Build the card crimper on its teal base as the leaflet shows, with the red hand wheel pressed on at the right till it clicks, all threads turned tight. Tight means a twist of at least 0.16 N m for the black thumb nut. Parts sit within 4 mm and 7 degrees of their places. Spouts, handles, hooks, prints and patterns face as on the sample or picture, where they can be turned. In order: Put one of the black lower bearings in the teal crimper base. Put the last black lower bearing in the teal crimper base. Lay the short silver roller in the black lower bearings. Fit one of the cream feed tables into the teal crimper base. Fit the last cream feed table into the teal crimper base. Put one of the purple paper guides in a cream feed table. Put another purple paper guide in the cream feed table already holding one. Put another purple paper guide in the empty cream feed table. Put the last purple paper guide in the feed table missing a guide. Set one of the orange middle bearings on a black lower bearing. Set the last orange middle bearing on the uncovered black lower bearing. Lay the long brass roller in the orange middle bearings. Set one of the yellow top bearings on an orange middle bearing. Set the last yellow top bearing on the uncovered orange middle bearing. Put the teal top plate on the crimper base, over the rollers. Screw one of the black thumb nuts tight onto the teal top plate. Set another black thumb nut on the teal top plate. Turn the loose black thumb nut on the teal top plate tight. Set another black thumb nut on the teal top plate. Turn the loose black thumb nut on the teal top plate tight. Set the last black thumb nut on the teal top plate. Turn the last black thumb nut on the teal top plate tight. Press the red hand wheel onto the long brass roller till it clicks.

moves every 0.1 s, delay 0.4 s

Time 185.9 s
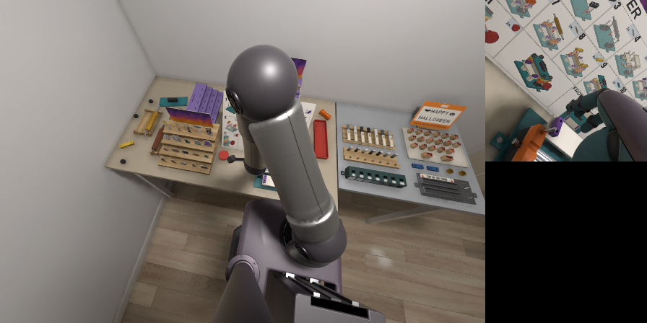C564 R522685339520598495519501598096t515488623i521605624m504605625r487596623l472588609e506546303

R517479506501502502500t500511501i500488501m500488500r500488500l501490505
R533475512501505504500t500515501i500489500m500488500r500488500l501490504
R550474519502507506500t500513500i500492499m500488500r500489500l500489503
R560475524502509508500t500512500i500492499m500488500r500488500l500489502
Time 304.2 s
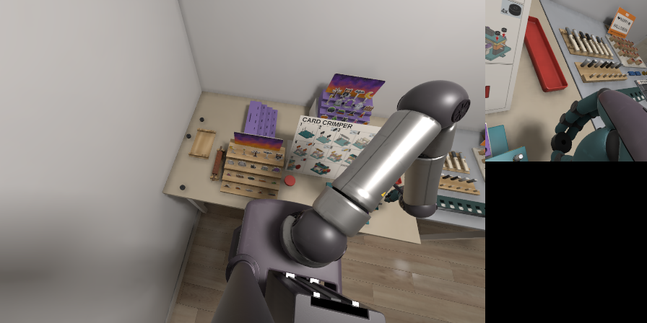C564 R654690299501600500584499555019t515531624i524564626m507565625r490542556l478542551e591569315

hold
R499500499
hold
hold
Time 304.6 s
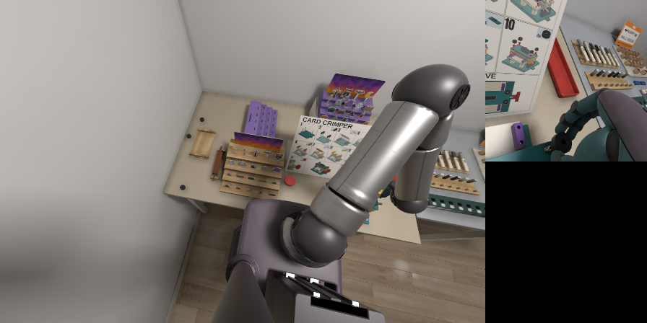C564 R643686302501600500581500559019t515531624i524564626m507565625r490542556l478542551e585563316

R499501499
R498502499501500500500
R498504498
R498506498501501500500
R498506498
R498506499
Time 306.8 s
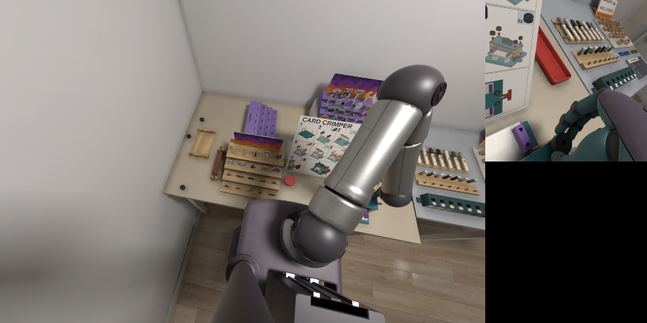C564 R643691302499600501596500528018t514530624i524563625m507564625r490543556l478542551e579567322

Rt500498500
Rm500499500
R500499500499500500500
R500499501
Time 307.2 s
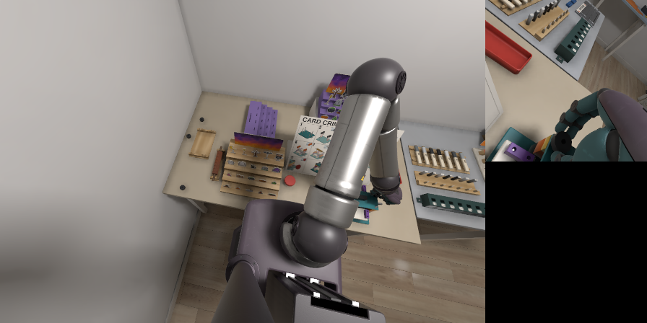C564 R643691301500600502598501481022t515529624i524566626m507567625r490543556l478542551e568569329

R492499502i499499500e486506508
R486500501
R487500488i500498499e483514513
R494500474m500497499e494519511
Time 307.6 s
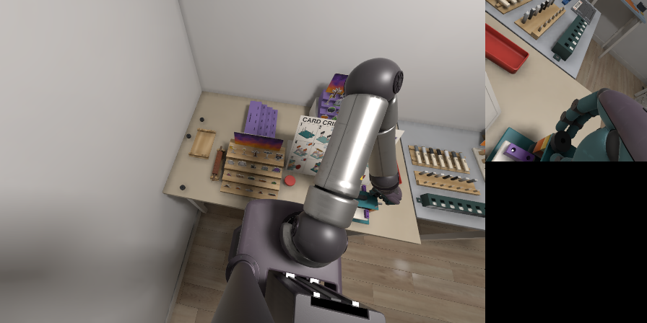C564 R642691301500600501598500479025t514527624i524568626m507567625r490543556l478542551e567570329

R507500475i499492498m500494498e506517507
R518500488i498489498e514511501
R522500514m500499500e513498495
R519500534t500499500i500501500m500501500r500499502l500499501e508489492
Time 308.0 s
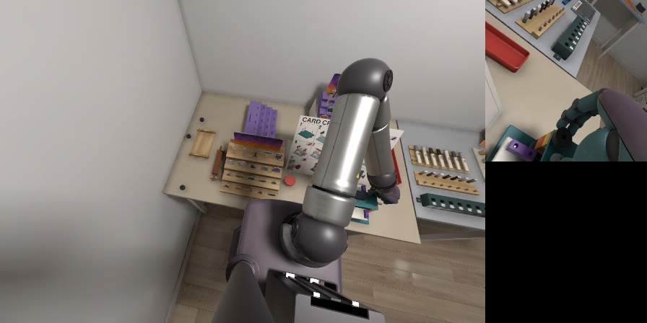C564 R640691302500600501598500480030t514527624i525573627m507571626r490543556l478542551e563572332

R504500540i500503501r500498506l500498505e495487495
R491499535500500499500t505502500e484490500
R480499512t508507499r500499504e476500507
R475499485t503503500m499501501r500499503l501500503
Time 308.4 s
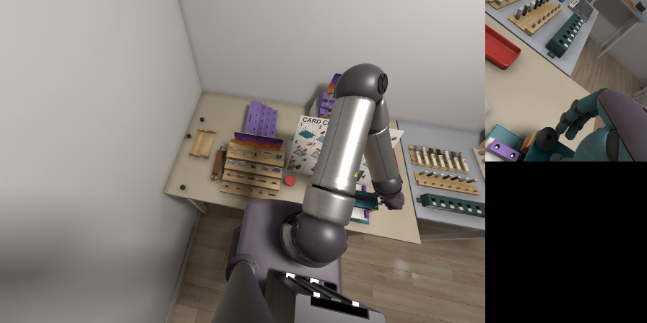C564 R644691297500600501598500480023t514527624i524564625m507565625r490543556l478542551e566575333

R482499464t500501500r500499503l501499503
R493500455r500500502
R508501464m498490498r500500502l500500502
R518501482m500493498
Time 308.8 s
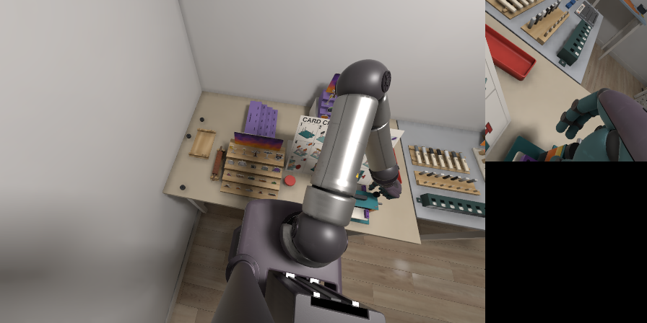C564 R643691307500600500598500480026t516526624i524567626m507567625r490541562l478540555e561573333

R522500513i499495499m500498499
R518499534i500499500m500501500
R504499540r500500501
R491498535t505502500
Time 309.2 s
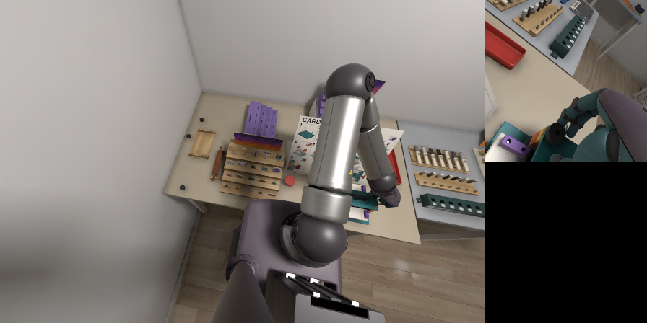C564 R641691297501600500598499480028t515527624i525571626m506568626r490540564l479539558e561578335

R480499512t507507499e479497504
R475500485t502503500
R482499464t500501500
R494500454
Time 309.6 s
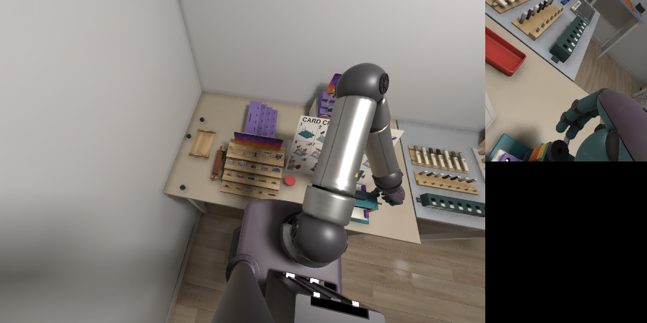C564 R646691303500600500598500479032t509521625i524567626m506567625r490540565l478539559e565574333

R508501465t500499500m499490498
R518501482i498493498m500492498
R522500513m500498500
R518499533i500499500m500501500
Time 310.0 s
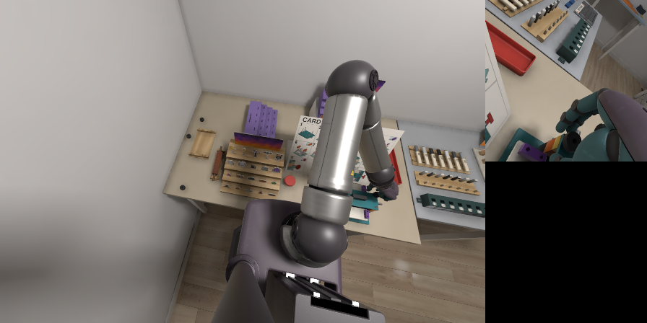C564 R640691304501600500598499480030t515527624i524567626m507576627r490540566l478539559e559575334

R504499540i500501500
R490498535t504503500
R480499512t506507499e480497504
R475500488e477507509
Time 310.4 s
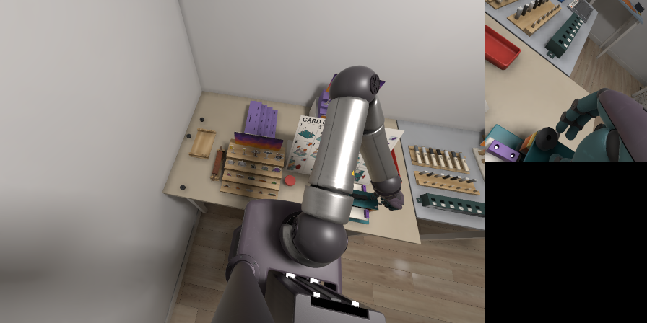C564 R644691297500600500598500479025t515526624i524566625m506566625r490540566l478539559e564578335

R480499479t500501500
R487500482
Rm498490498
Ri499498500m498486497
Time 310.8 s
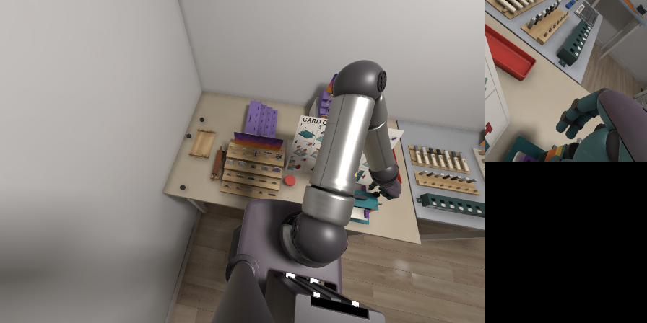C564 R643691308500600500598500479027t515526624i524567625m506567625r490540566l478539559e562573333

Rm499484496
Ri498493500m499482496
Ri498491499m500481495
Ri497490498m500480494
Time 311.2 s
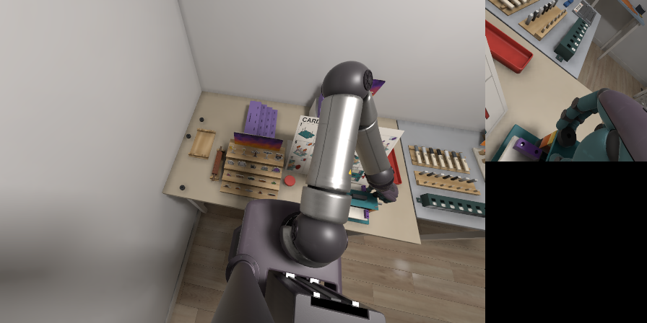C564 R639690303501600500598499480033t515527624i525571626m507578627r490540566l478539559e557576335

R496501491i497488498m500480494
R498501477i497487497m500480493
R504501473i497486497m500481493
R514501481i497485497m500490495
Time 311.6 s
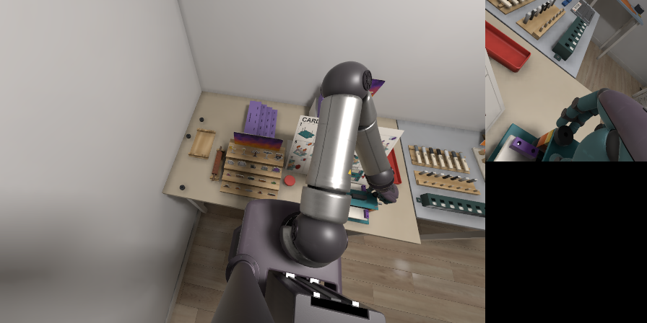C564 R639690303501600500598499479033t515527624i525574627m505575627r490540566l478539559e557576335

R521500501i498486497m501507503
R523500525i500493498m501512505
R513499538i502505501m501512504
R497499539i502508502
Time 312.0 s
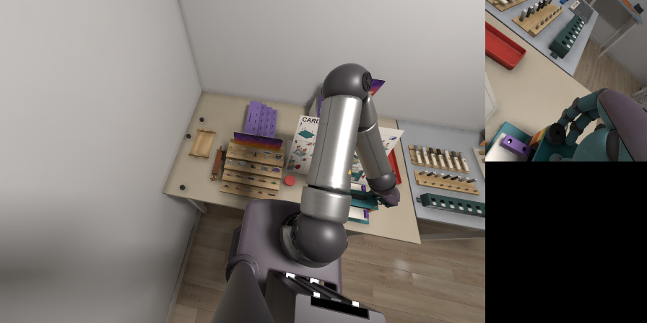C564 R640690298501600500598499479022t515527624i523571626m506556621r490540566l478539559e559578336

R485499525t507506500i501508502
R476500498e477504508
R478500473
R488499457t499500500
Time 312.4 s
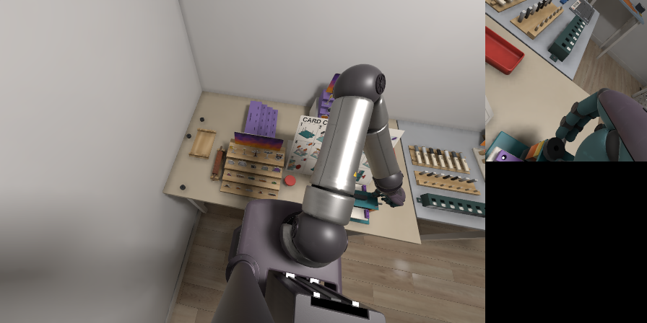C564 R646691301500600500598500479026t509521625i522559623m506565625r490540566l478539559e565575333

R501500457t499499500
R513501471m498489498
R521500498i499493499m499496500
R522500525m500499500
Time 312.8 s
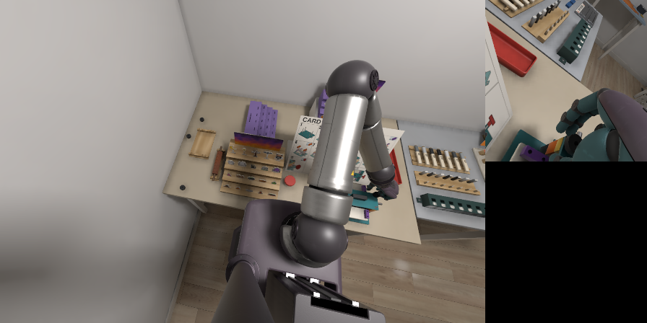C564 R641691306501600500598500480028t516527625i523567625m508573626r490540566l478539559e559575334

R512499538i501500500m500501500
R497499539i500501500
R485499525t507506499m500501500
R476500498t505506499
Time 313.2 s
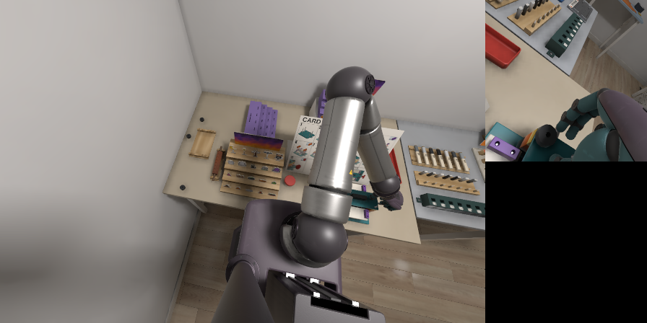C564 R643691297500600500598500480026t515526625i523567625m506566625r490540566l478539559e563579335

R477499473t501502500e480514511
R487499458
R501500457t499499500
R514500472i499496499m499489498
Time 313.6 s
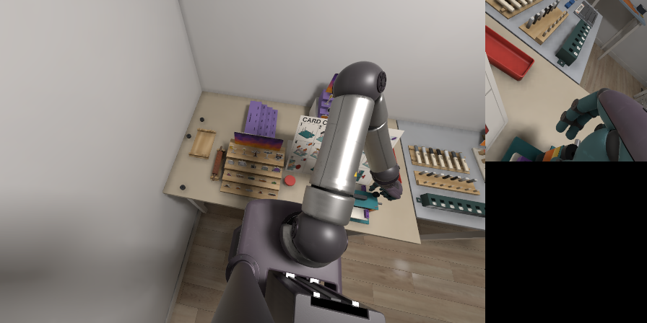C564 R645691307500600500598500480027t514525625i524567625m506567625r490540566l478539559e563574333

R521500498i498492499m500497499
R522499525i499497500
R512499538i500499500m500501500
R497499539i500501500
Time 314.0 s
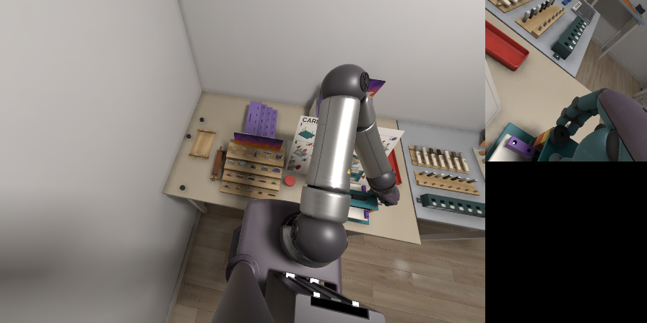C564 R640691299501600500598499480030t515527624i525574626m506569626r490540566l478539559e559579336

R485499525t507506500
R476500498
R478499473e480515512
R488499457t499500500e494522511
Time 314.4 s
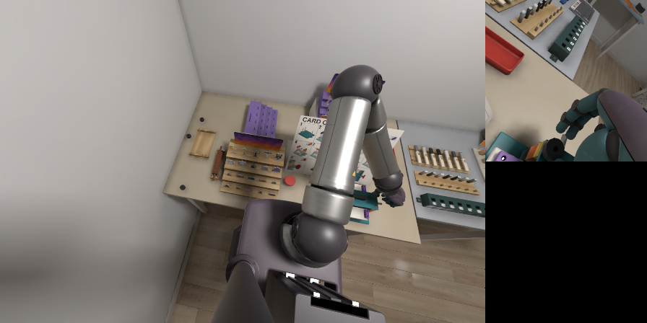C564 R646691301500600500598500479030t509521624i523566625m506566625r490540566l478539559e564576334

R501500457t499499500
R513501472m499490498
R521500498i499493499m500497499
R522500525m500499500
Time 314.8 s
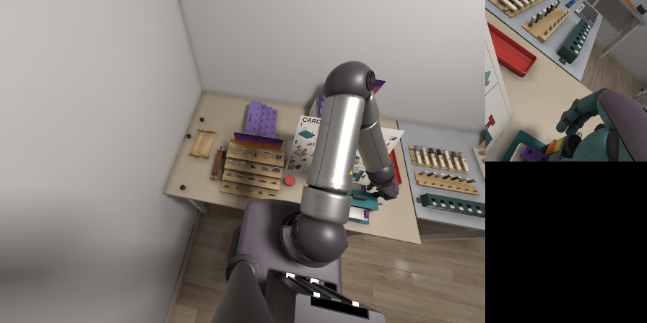C564 R641691306501600500598500480029t516527624i523567625m508573627r490540566l478539559e558576335

R512499538i500499500m500501500
R497499539
R485499525t507506500i500501500
R476500498t505506500
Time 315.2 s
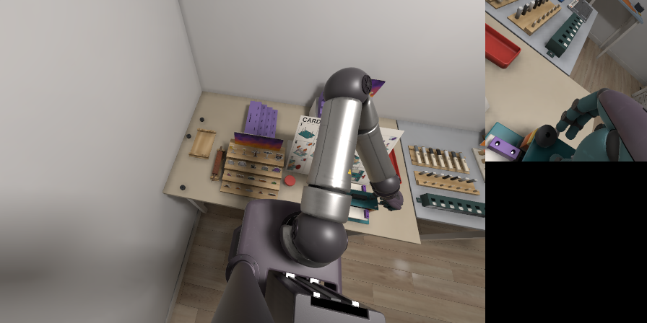C564 R643691297500600500598500479026t515526624i524568625m506566625r490540566l478539559e562580336

R478499474t501502500e479516512
R487499458e492523511
R500500457t499499500
R513500472m499490498
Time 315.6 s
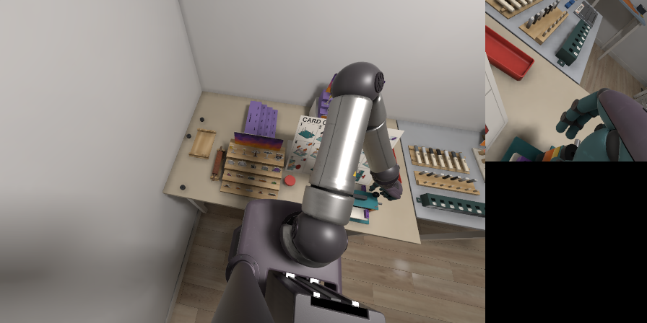C564 R645691307500600500598500479027t514525624i524567625m506567625r490540566l479539559e562575334

R521500498i498492499m500497499
R523499525i499497500
R512500538i500499500m500501500
R497499539i500501500
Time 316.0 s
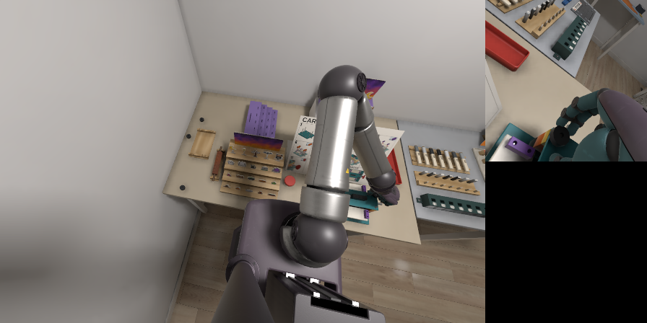C564 R640691299501600500598499480030t515527625i525574626m506569626r490540566l478539559e558580336

R485499525t507506500
R476500498
R478499474t501501500e478517513
R487499457e492525512
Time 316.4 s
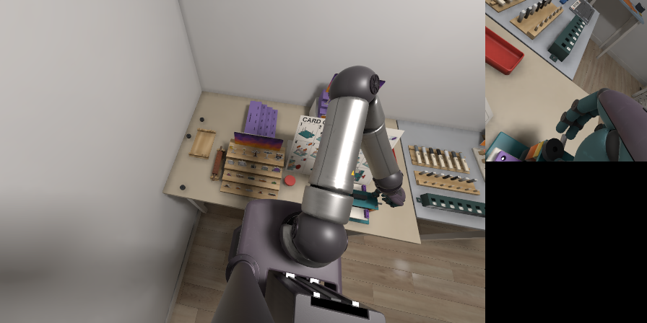C564 R646691301500600500598500479031t509521625i523567625m506566625r490540566l478539559e564577335

R501500458m499493499
R514500470m498488498
R521500494i497493499
R522499524m500499500
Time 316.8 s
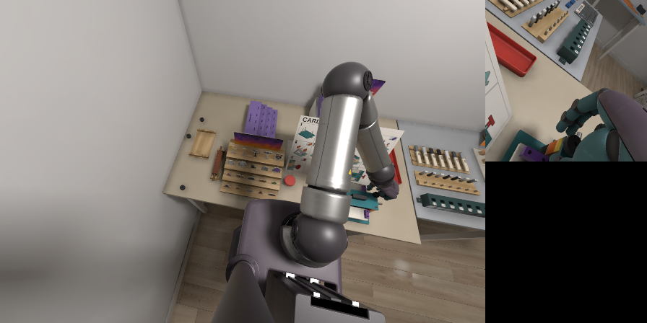C564 R641691305501600500598500480029t515527625i524567625m508574627r490540566l478539559e557577335

R512499539i500499500m500501500
R497499539
R484499527t510504500m500501500
R476500501t510507499
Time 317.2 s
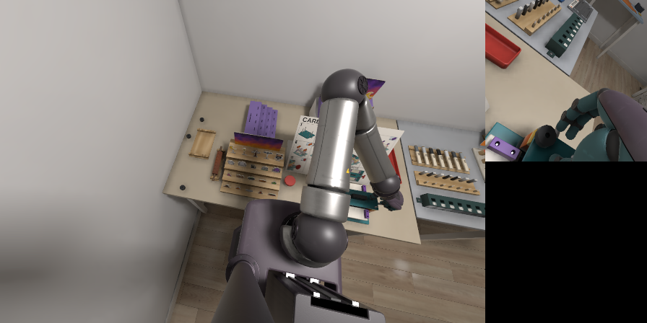C564 R643691296500600500598500480026t515526625i524568625m506566625r490540566l479539559e561582337

R478500474t502502500e479518512
R488499457
R501500455t499499500
R514500470m498488497
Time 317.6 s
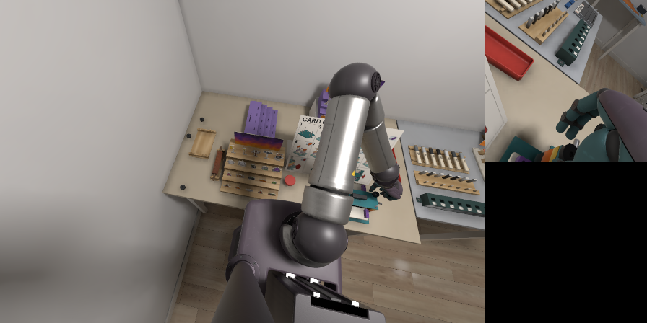C564 R645691307500600500598500480027t514525625i524567625m506567625r490540566l479539559e561575334

R520500494t499500500
R522499525m500499500
R512499539m500501500
R497499539
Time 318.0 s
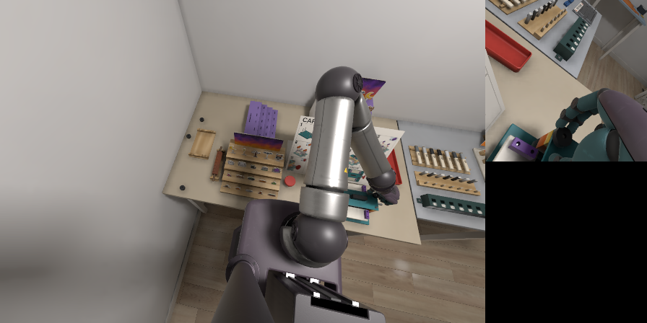C564 R640691299501600500598499480031t516527625i526573626m507571626r490540566l479539559e557581337

R485499527t510503500m500501500
R476500501t511506500
R481500481t502502500
R496499478e497513506
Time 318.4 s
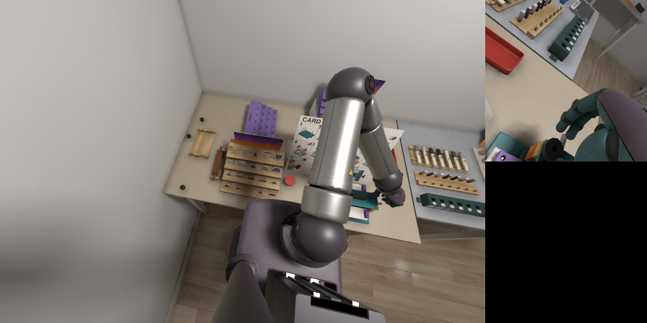C564 R646691301500600499598500479028t506524624i524567626m506566625r490540566l479539559e563579336

R506499479t498505500i500495500m498497499
R508500482m497496499
R505500493t499505500i500499500m499497499
Rt500505500
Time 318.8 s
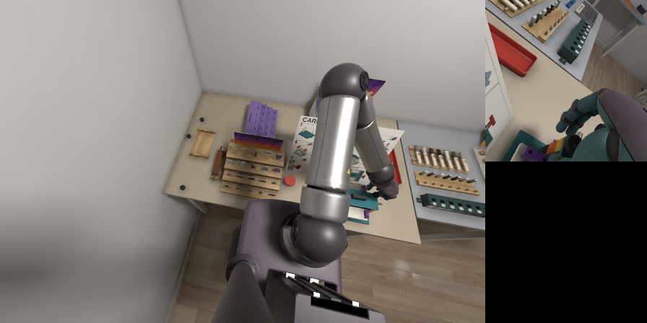C564 R641691306501600501598500480028t517527625i524567625m508572626r490540566l479539559e556578336

Rt501506498i499495499m500497499
Rt502517494i498488497m500491497r500500498l500500498
Rt503527489i497483495m499487495r500500497l501500497
Rt502522492i498486495m500492497
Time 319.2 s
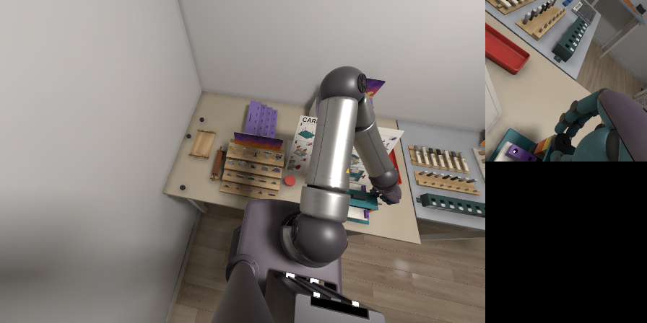C564 R643691302500600500598500480022t515530625i524565626m506570626r490540566l479539559e559580337

Rt503523491i498485495r500500497l501501498
Rt503526489i498484494m500493497r500500497l501500498
Rt504529488i497483494m500491497l500500498
Rt504530487i496483494m499490496r500500497l500500498
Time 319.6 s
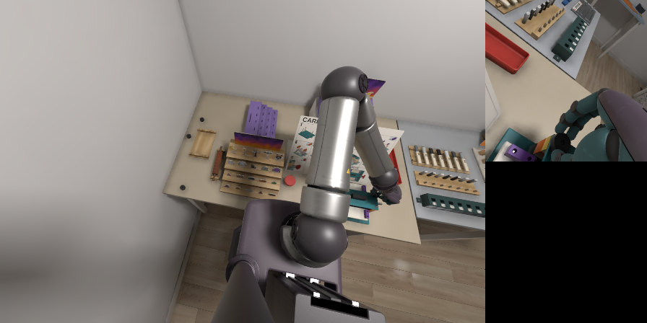C564 R643691302500600500598500480018t515532624i524564626m506565624r490540564l479539557e559580337

Rl500500498
Ri496483494r500501497l500501498
hold
R501499497500502500500
R500500497500512500500r499501499l500501499
